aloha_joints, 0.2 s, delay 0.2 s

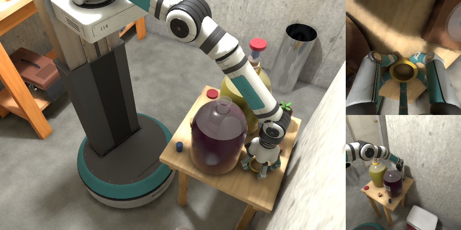R joints -13 95 39 -1 46 25, 709 150 15, 0 -2 -100, 98 -19 0, 60, tips 0 -37 147, 35 -11 146, 23 31 146, -23 32 146, -36 -11 147. Torso joints 866. Base. Camera 863 -427 964, -45 43 -78, 70 71 -1
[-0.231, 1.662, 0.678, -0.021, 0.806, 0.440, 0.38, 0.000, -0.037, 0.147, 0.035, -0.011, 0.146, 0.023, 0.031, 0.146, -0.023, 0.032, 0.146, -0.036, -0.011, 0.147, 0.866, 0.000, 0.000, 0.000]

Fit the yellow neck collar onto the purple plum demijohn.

[-0.232, 1.612, 0.738, -0.024, 0.795, 0.443, 0.29, 0.000, -0.030, 0.145, 0.027, -0.009, 0.144, 0.017, 0.023, 0.144, -0.017, 0.024, 0.144, -0.026, -0.008, 0.144, 0.866, 0.000, 0.000, 0.000]
